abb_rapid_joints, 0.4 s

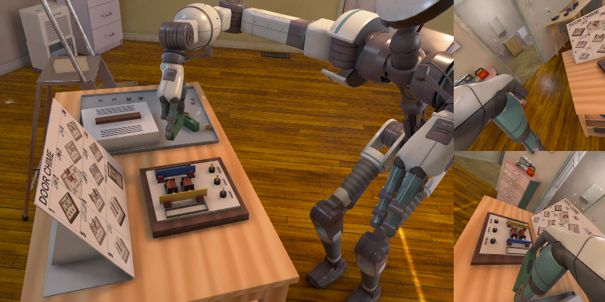R joints 120 82 -79 115 97 -59 -8, 659 -380 142, 0 1 -100, 77 64 0, 70, tips 22 -4 154, 22 118 156, 9 56 79. L joints 130 70 -66 129 76 -94 61, 617 291 294, 0 0 -100, -100 -9 0, 119, tips 22 14 152, 30 -130 154, 6 -130 154. Torso joints 313. Base. Camera 1180 470 732, -54 -62 -57, -78 63 5
T_ROB_R: MoveAbsJ [119.6,81.7,-78.8,114.6,97.0,-59.4,-7.7], vmax, fine, tool0;
T_ROB_R: g_MoveTo 70.2;
T_ROB_R: Set_thumb [21.7,-4.0,153.8];
T_ROB_R: Set_index [21.7,117.5,156.3];
T_ROB_R: Set_middle [8.7,55.6,78.5];
T_ROB_L: MoveAbsJ [129.6,70.4,-66.4,129.2,76.0,-93.7,60.6], vmax, fine, tool0;
T_ROB_L: g_MoveTo 119.0;
T_ROB_L: Set_thumb [21.5,13.6,151.9];
T_ROB_L: Set_index [29.9,-129.6,153.6];
T_ROB_L: Set_middle [5.8,-130.2,154.5];
Set_torso [313.4];
Set_base [0.0,0.0,0.0];

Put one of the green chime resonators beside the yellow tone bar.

T_ROB_R: MoveAbsJ [120.1,73.9,-78.5,119.2,76.7,-62.5,26.5], vmax, fine, tool0;
T_ROB_R: g_MoveTo 54.6;
T_ROB_R: Set_thumb [22.3,9.0,155.7];
T_ROB_R: Set_index [22.5,107.2,158.3];
T_ROB_R: Set_middle [8.7,55.6,78.4];
T_ROB_L: MoveAbsJ [129.6,70.4,-66.3,129.2,76.1,-93.7,60.6], vmax, fine, tool0;
Set_base [0.0,0.1,0.0];
